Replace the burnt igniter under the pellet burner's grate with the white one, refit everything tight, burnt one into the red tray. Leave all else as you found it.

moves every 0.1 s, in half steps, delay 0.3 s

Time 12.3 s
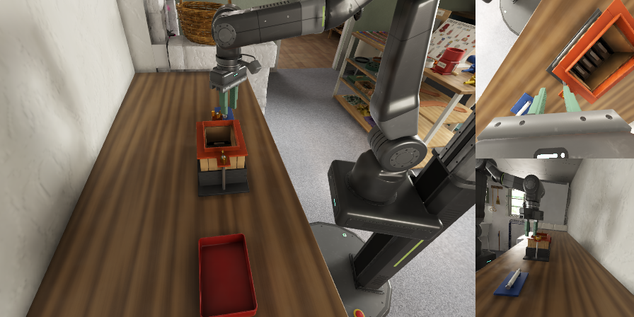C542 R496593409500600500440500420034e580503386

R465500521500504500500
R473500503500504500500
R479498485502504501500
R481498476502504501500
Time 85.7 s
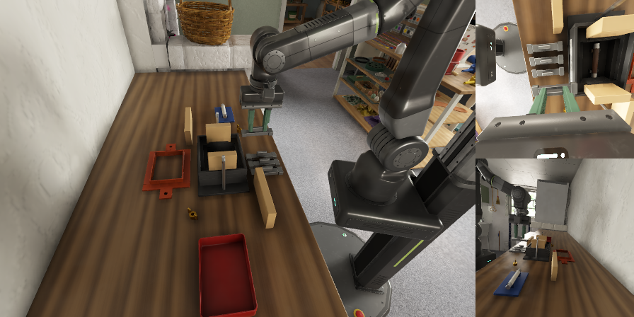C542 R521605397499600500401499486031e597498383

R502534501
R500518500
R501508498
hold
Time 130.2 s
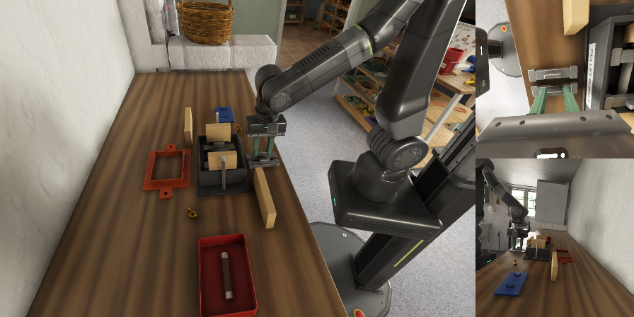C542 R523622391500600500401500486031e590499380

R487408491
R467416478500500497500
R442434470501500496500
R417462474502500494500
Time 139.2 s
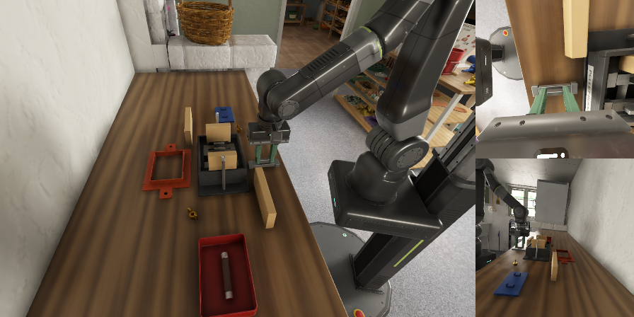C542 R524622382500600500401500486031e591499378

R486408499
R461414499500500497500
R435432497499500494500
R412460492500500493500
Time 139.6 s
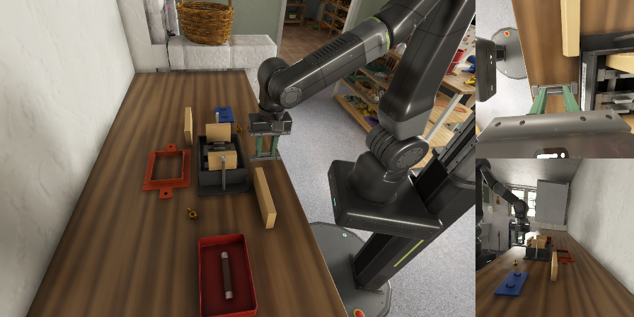C542 R523609382500600500401500486031e600497380

R403482486502500494500
R406504486501500496500
R418520487500500497500
R447534491
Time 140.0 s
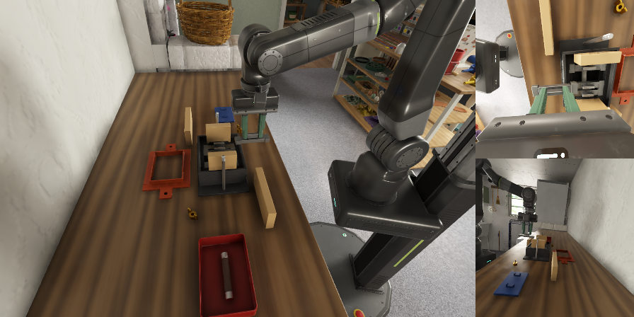C542 R508597380504600500401504486031e587500378

R476538495500500500500
R496530499
R502518501
R502508501
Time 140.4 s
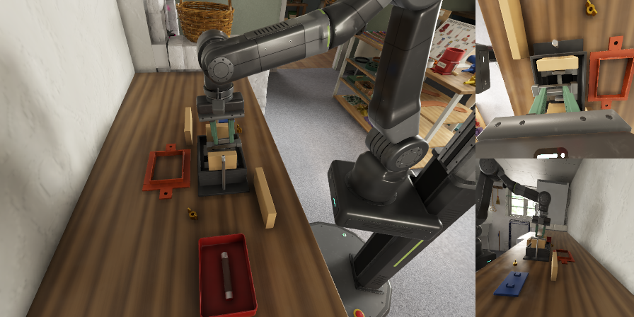C542 R492602377507600500401507486031e573506375

hold
hold
hold
hold
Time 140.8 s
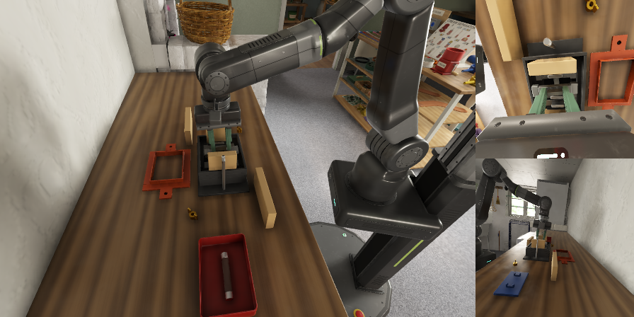C542 R492606377507600500401507486031e571507375

R503506500503500500500
R503514500
R502516501
R502514501
R500506500
R496500499
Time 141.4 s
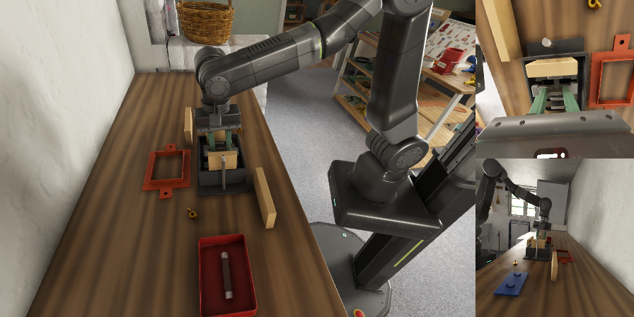C542 R492609377507600502401507486031e570508374

R497500500498500506500
R502504501497500510500
R504506501499500512500
R504508501
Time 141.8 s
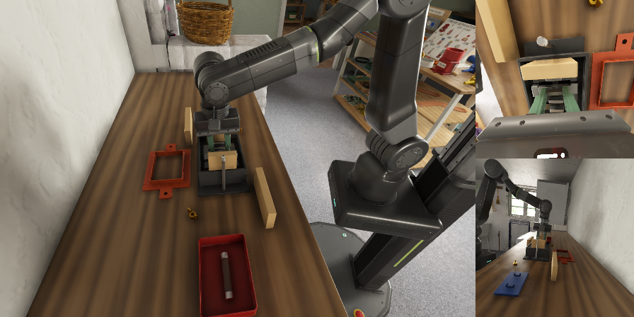C542 R491610377507600502401507486031e569508374

R504508501
R503506502
hold
hold
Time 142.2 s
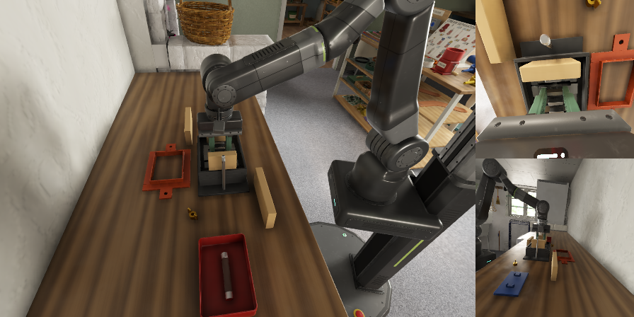C542 R491612377501600501401501486031e571507375

R503500500500500500513
hold
hold
hold
hold
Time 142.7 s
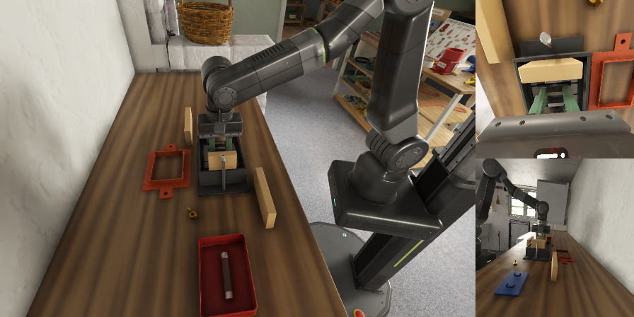C542 R491613377500600501401500486031e571507375

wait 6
R504498501
hold
hold
R502498501
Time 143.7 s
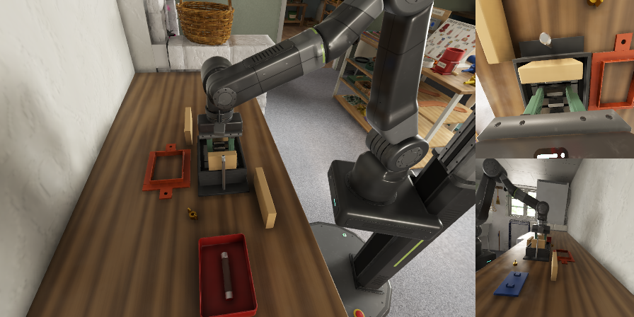C542 R492613377500600501401501486044e571507375

R502494501
R502476501
R504454498500500500492
R512432491
R519420481
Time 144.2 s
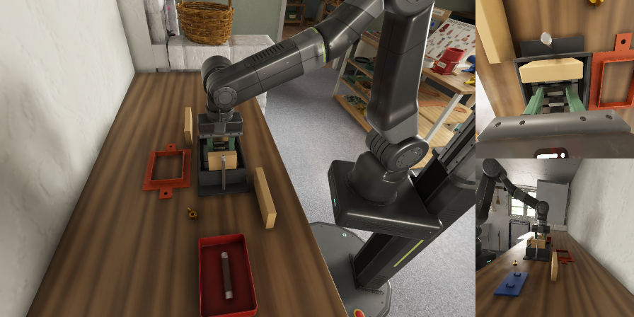C542 R492611377500600501401501486044e572506375

R534436460
R549462440
R559488427
R564506423499502502500
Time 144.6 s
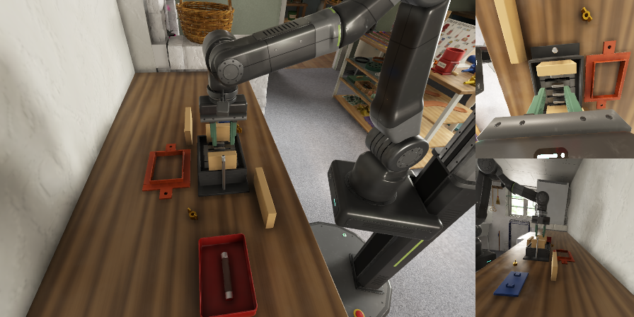C542 R496596373500600501401500486036e581502375

R564512423
R563514425
R559522427
R552530436
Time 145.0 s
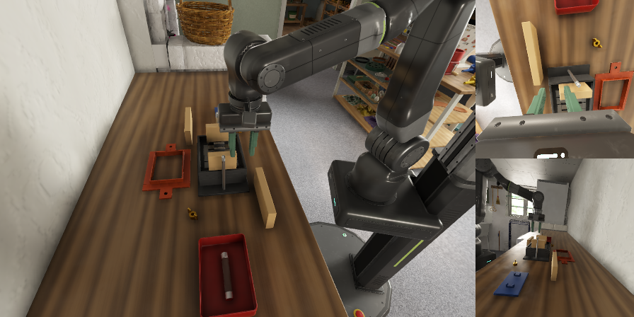C542 R509596356499600501401500487036e592499372

R536536457
R518536479
R508528493
R503518500
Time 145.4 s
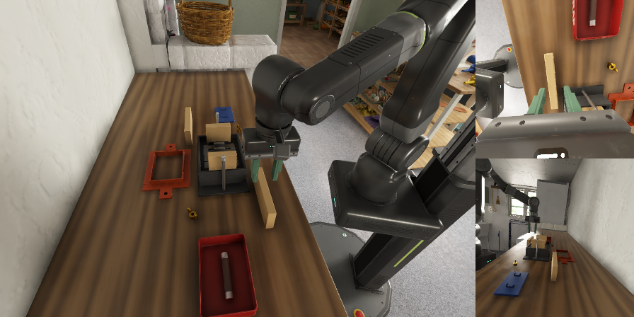C542 R520603342499600501401499487036e596499369

R502508501
hold
hold
hold
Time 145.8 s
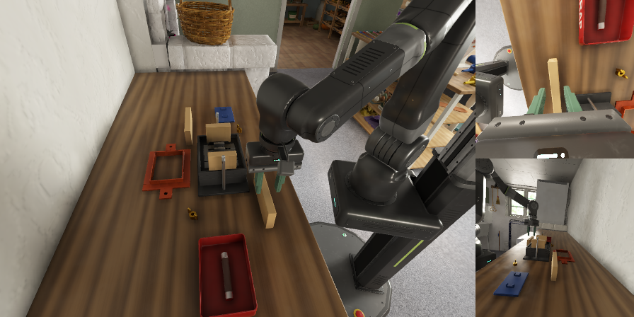C542 R521607341500600500401500487036e595499368

hold
hold
R499500502
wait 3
R500518503
R499538504498498499500
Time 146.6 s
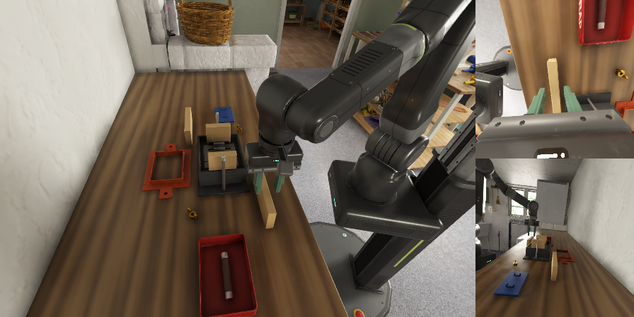C542 R521608341500600500401500487036e595499368

R499540504
R500530503
R502516501
hold
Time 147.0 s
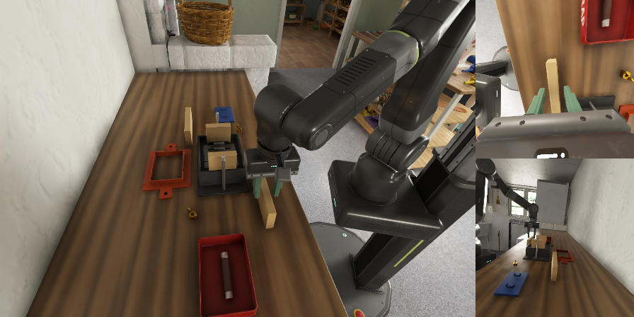C542 R520614342500600500401500486036e591500366

hold
R503498502500500500464
hold
R502498501
hold
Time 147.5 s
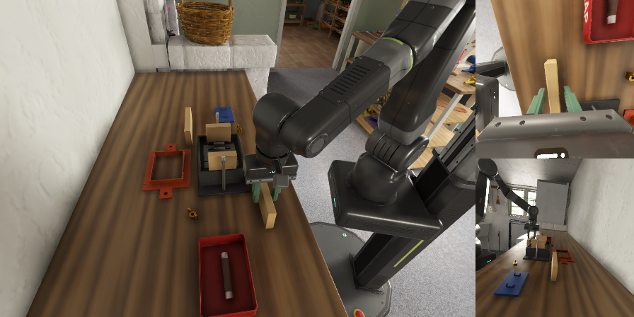C542 R520616342500600500401500486036e590501365

hold
hold
hold
hold
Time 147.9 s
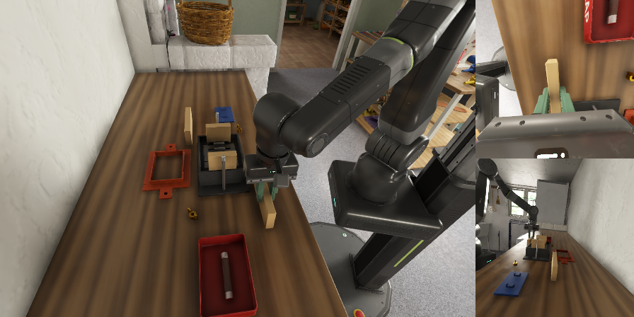C542 R521616342500600500401500486019e590501366

R501478513
R501456528
R503444560502500501500
R500442587
R489448599502500501500
R473454597504500501500
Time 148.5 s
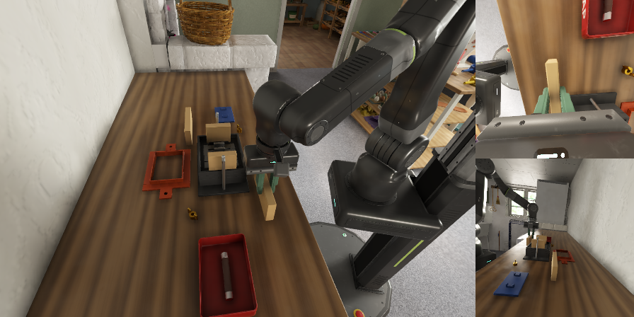C542 R520609348500600500401500486019e595499370

R456458590
R445462579504500501500
R448476561
R459492542
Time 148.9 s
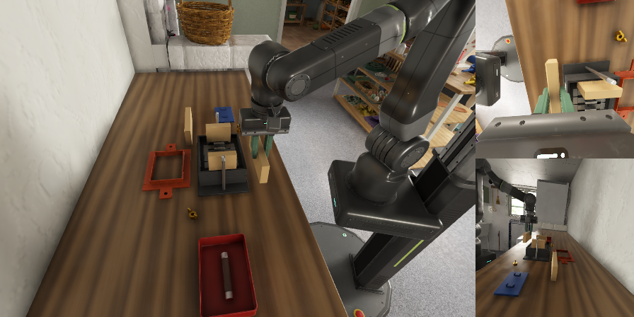C542 R515598369500600501401500486019e597498376

R476506522
R492512507
R502508501502500501500
hold
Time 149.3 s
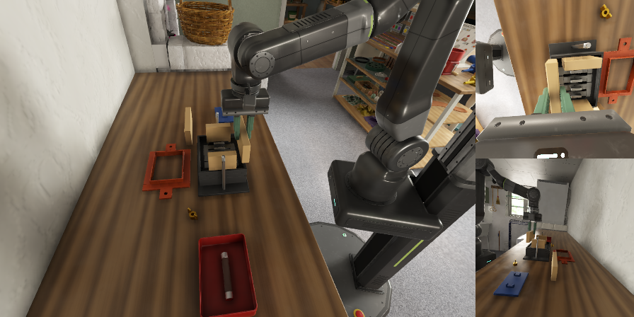C542 R505597379500600503401500486019e590500377

hold
hold
hold
hold
R503498500
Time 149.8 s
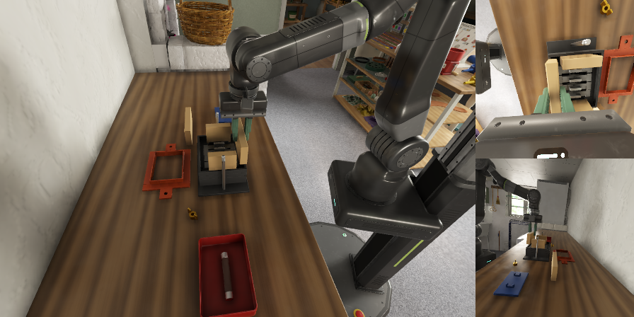C542 R505598379499600503401500486019e589500377

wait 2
R503496500
hold
R500498500503500500500
R494502501504500501500
R490506500506500502500
R493510500
R498512499503500500500
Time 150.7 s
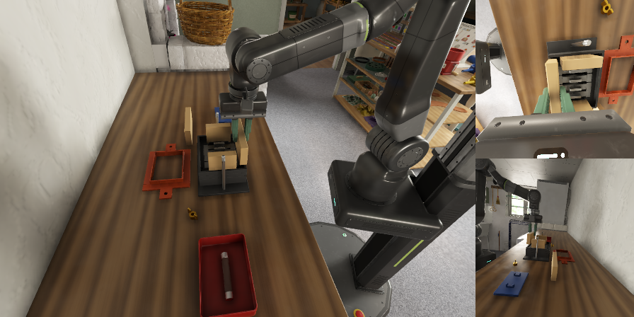C542 R505599378499600505401500486019e588500377

R501506498
R502500497
R502500497497500500500
R502504501493500500500
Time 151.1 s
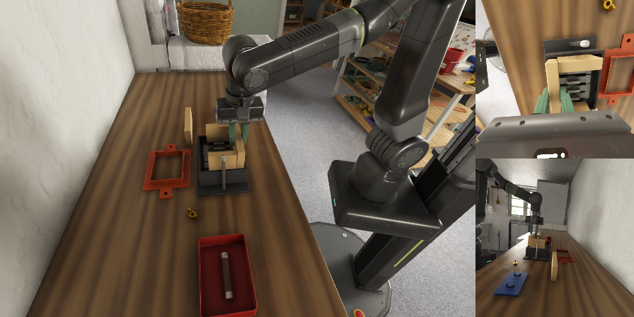C542 R503602378499600507401500486019e586501376

R502506504
R502508504497500500500
R503506502
R503504502
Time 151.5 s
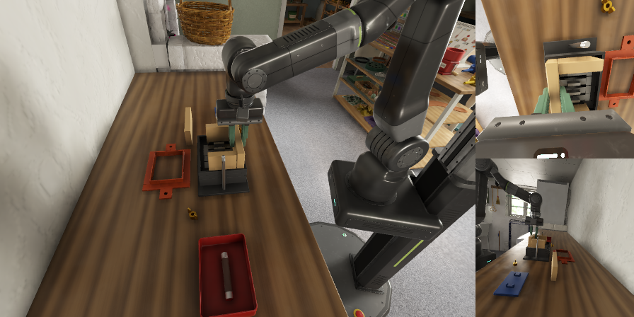C542 R503603378500600504401500486019e585501376

R504502501
hold
hold
R503504500501500498516
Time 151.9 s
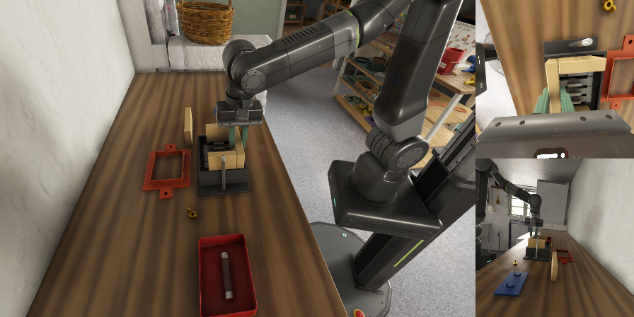C542 R503604378499600502401500486019e585501377

hold
hold
hold
R502498501502500501500
hold
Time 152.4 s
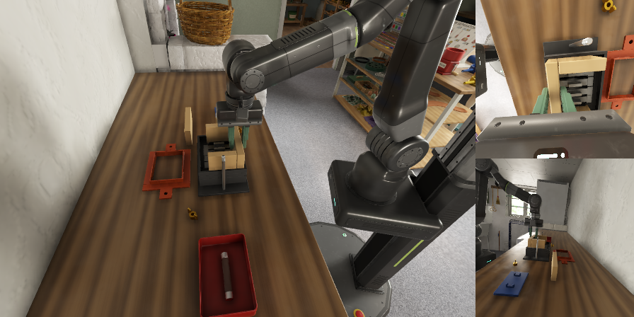C542 R503605378500600502401500486035e585501376

hold
hold
R503476500
R500452503
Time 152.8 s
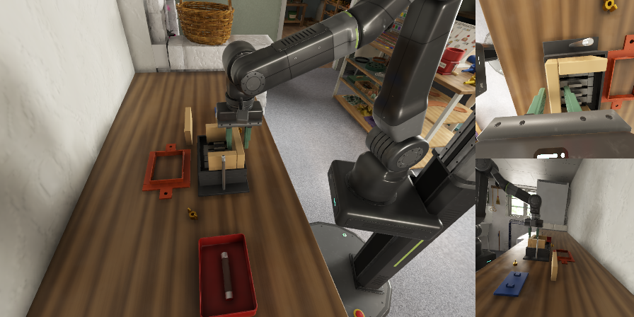C542 R503605378500600503401500486035e585501376

R491436513
R475436527
R454454548
R436480567498500499500
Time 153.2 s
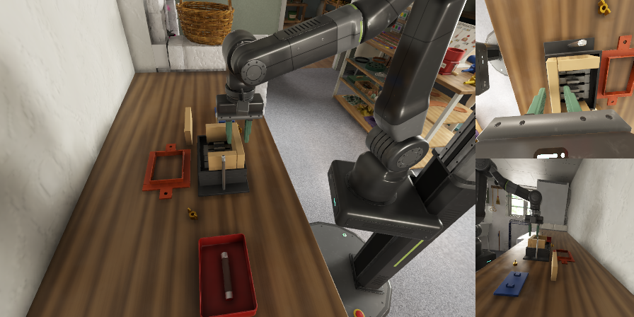C542 R502596379499600503401500486035e588500377

R428498574
R427504576
R428504574499500502500
R428506574
